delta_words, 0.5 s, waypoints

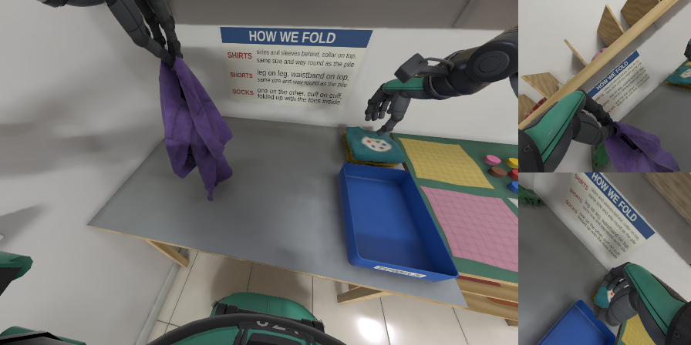R 288 250 374, 0 100 10, -7 -10 99, 40, tips 15 19 124, 21 74 125, 4 74 125, -13 75 122, -28 76 109. L -151 87 351, 19 90 38, -39 43 -81, 0, tips 16 -34 125, 22 -48 125, 8 -48 126, -13 -47 122, -28 -49 109. Base. Head 9 43. Camera 528, -1 76 65, 100 2 0

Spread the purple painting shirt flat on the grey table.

R up 1 tipaway 0 open 1t500500500m500499500r500500500l500499500 L right 0t503464483i497517491m498510495r500500500l500500500 B500500500 E499500
